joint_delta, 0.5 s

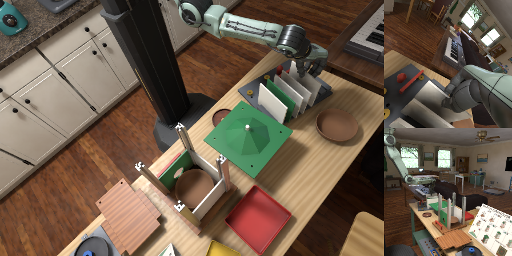R joints -5 18 72 33 -71 -69, 629 161 171, 7 -1 -100, 39 92 1, 1, tips 19 45 150, 27 65 150, 5 64 149, -16 66 146. Torso joints 826. Base. Camera 770 -559 915, -43 31 -85, 78 60 -18

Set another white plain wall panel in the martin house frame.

R542488602513506587499t501507494i499495497m501497496r500500500 B500500500
